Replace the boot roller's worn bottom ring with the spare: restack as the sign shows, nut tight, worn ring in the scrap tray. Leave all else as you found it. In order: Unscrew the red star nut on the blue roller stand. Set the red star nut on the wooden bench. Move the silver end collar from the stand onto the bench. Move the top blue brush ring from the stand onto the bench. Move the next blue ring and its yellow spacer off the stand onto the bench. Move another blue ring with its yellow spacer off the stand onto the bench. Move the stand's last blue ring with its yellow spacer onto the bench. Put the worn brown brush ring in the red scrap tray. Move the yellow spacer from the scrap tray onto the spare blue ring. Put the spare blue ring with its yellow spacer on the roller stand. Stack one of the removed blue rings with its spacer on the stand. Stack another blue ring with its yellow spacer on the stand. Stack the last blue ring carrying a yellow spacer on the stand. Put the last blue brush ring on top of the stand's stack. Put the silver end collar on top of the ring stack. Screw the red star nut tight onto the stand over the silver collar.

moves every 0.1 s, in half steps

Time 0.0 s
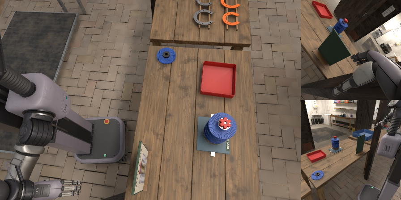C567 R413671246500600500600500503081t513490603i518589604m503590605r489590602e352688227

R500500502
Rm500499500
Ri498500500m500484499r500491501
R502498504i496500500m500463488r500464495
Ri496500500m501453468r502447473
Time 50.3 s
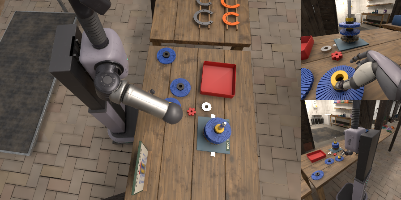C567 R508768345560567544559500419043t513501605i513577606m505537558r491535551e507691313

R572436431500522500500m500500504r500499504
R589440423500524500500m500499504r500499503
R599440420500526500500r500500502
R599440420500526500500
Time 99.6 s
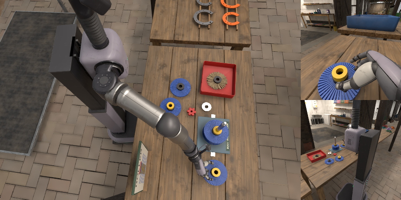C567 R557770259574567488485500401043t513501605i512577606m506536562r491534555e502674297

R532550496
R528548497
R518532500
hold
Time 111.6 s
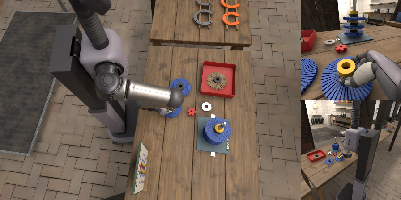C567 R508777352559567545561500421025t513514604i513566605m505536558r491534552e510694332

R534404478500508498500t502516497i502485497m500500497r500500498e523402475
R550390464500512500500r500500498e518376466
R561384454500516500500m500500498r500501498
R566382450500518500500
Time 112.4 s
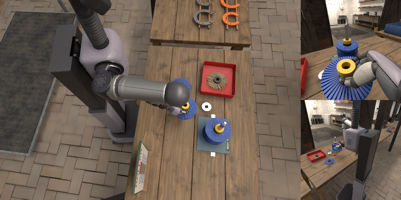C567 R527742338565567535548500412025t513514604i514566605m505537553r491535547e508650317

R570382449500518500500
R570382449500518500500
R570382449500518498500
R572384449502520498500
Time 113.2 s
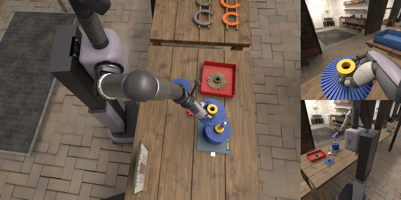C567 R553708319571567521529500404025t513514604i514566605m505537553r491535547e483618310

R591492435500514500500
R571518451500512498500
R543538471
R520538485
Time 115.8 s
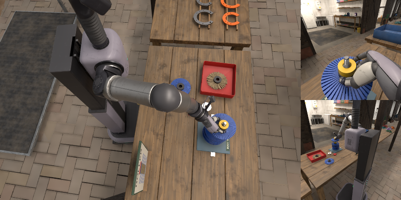C567 R567733309573567516521500402025t512514604i513566605m505538553r491536546e501639309

R496552502
R496530502t502515497
hold
hold
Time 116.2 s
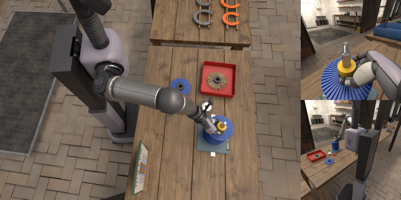C567 R567740309573567515521500402025t513514604i513566605m505538553r491536546e503645309

hold
hold
Rt501508499i501492499
R498496502t499500500i500499500
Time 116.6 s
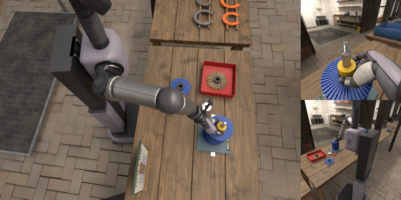C567 R566740309573567516521500402026t513514604i513567605m505538553r491536546e504645309

Rt500498500i500501500
R494494501t500497500i500503500
R475484497t500497500i500504500
R449472494t500492500i500508500m500499502r500499502
R421464493500498498500t500490500i500508500m500499505r500499504
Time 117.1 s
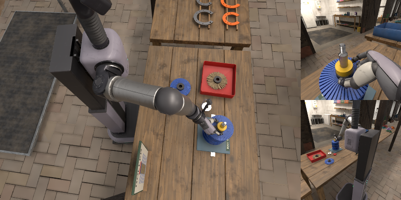C567 R563738309573567515521500402033t513509604i513572605m505538553r491536547e502643308

R404464503500494500500r500500505
R405484532500486500500m500500505r500499505
R419508564500480500500m500500505r500499504
R435534592500472500500r500499503
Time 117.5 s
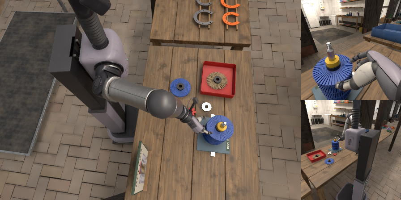C567 R549735312572567520527500404043t513501604i513577605m505537560r491535553e498638304

R449550611500468500500i499500500r500499502
R454560618500464500500
R454562622500464500500r500500501
R454564624500462500500
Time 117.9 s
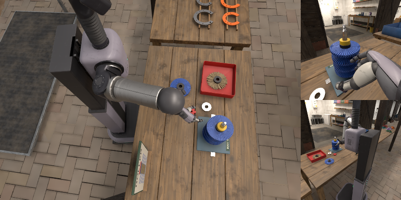C567 R540744330567567533544499410044t513501604i512577605m505537562r491534555e505648311

R454564624502462500500
R454564624502462500500e540586578
R454562624502464500500
R457562626500464500500
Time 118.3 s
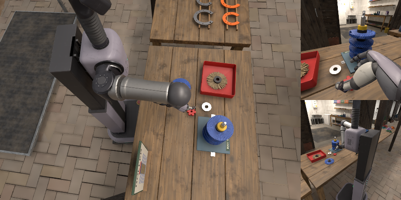C567 R533754350559567546562500422044t513501604i512577605m505537562r491534555e512662323

R457562626500464500500
R456562622500464500500
R457560616500466500500
R465548597500472500500
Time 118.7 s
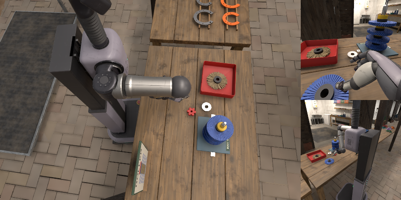C567 R526764370548567557576499435044t513501604i512577605m505537562r491534555e514675336

R473536576500478500500
R483522546500486500500
R491510523
hold
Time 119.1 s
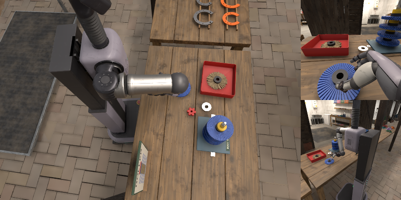C567 R522769380543567561582499443044t513501604i512577605m505537562r491534555e513680342

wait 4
R500500500
hold
hold
R507522509
R515542520
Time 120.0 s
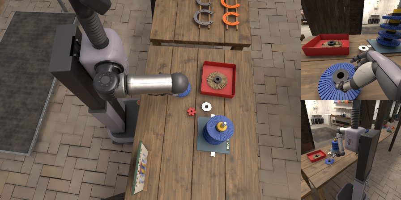C567 R522770380543567561582499443044t513501604i512577605m505537562r491534555e513681342

R517552526
R517548524
R510532517
hold
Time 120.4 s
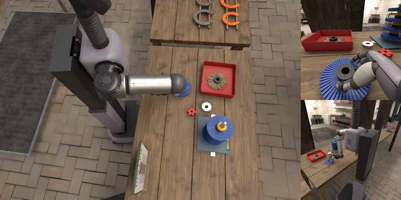C567 R525778384543567561582499443044t513501604i512577605m505537562r491534555e512687345

R500506504
hold
hold
hold
Rt499509500i500492500
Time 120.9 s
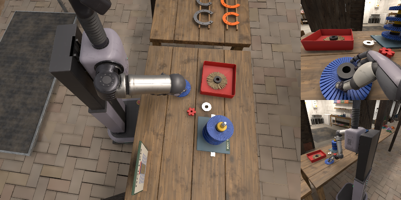C567 R525779385542567561582499443043t513501604i512577605m505537562r491534555e511688345

Rt499513500i500489500
Ri500489500
Rt499510500i500488500
Rt499501500i500495500
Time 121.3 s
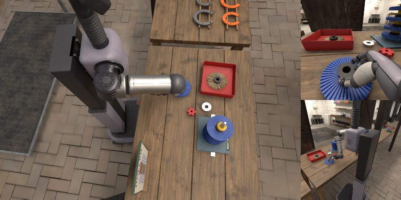C567 R525779385543567561582499443027t513512605i512565606m505537562r491534555e512688345

hold
Rt500507499i501492498m500500499r500500499
Rt500514498i501487497m500500497r500500497
R500486500t501516498i502486497
R502460496t500517497i502484497m500500497
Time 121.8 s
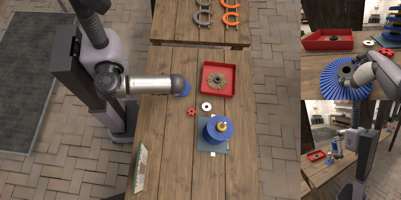C567 R525778385542567561582500443026t513512604i512564605m505537559r491534553e512687345

R510432483500506500500t501515498i502487498m500500497r500500498
R522410461500512500500t500509499i500491499r500500498
R531398440500520500500t501508499i501492499m500500497r500500498
R537396425500524500500t501510499i501490499r500500498
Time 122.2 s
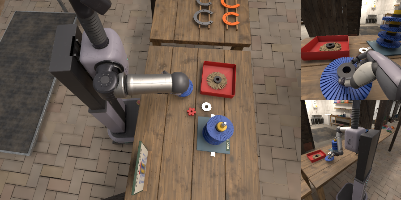C567 R528766379545567559579500439026t513512604i512565605m505537556r491534551e514676340

R540396417502526500500t501512498i501488498m500500498r500501498
R542398414502526500500t501513498i501486498m500500498r500501498
R544398414500528500500t501515498i501485497r500501498
R544398414500528498500t501516498i502483497m500501498e466390434
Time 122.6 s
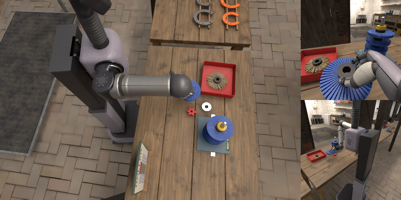C567 R535752367552567553571500429026t513512604i512564605m505537554r491535549e513658328

R544396414500528498500r500501499
R544396414500528498500r500501499
R544396414500528500500t502517497
R544398416500528500500
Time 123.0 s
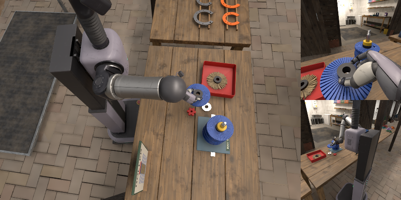C567 R543735352560567544559500419026t513512605i512564605m505538552r491536547e505641317

R544398416500528500500
R544398416500528500500
R546400414500528500500
R548404410500528500500
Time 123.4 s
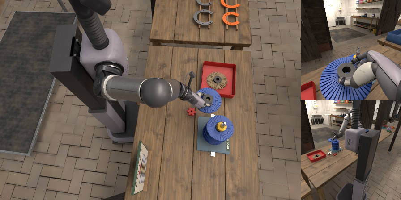C567 R552717336567567532544500410026t513512605i512564605m505538552r491536547e492627309

R553418403500528498500
R556440395500528498500
R556470395500528500500
R551498405500524500500
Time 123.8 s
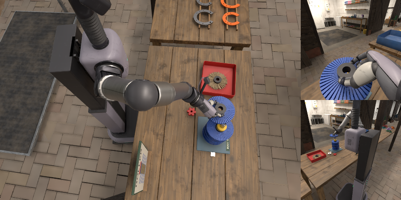C567 R561706319571567522529500404026t513512605i512564605m505538552r491536547e484622305

R540522427500518500500
R525538455
R512540478
hold
